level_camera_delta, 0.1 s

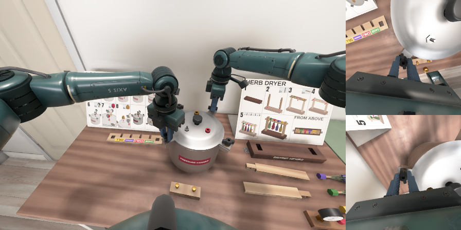R 177 373 486, 0 100 0, -27 0 -96, 20. L -21 375 324, 1 100 2, 82 0 -58, 19. Base. Camera 568, 0 65 76, 100 0 0

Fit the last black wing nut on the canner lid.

R499502498500500501480 L502502499499502500481 B500500500
